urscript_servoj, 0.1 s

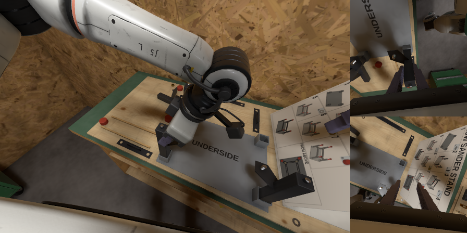R joints 147 73 -116 124 -74 100 48, 367 -338 284, 23 -7 -97, 1 -100 7, 54. L joints 116 6 -105 108 -72 96 -9, 349 71 173, 11 41 -91, -97 26 0, 30. Torso joints 356. Base. Head 9 49. Camera 147 12 507, 65 10 -75, 15 -99 0
servoj([2.5576, 1.2823, -2.0250, 2.1722, -1.2937, 1.7395, 0.8317]) # right
rq_move(148) # right
servoj([2.0291, 0.0985, -1.8395, 1.8923, -1.2512, 1.6699, -0.1585]) # left
rq_move(196) # left
set_torso([0.356])
set_base([0.000, 0.000, 0.0000])
set_head([0.1554, 0.8527])

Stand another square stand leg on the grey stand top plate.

servoj([2.5584, 1.2823, -2.0247, 2.1724, -1.2933, 1.7401, 0.8319]) # right
servoj([2.0280, 0.0986, -1.8383, 1.8904, -1.2461, 1.6712, -0.1620]) # left
rq_move(148) # left
set_base([0.000, 0.000, 0.0002])
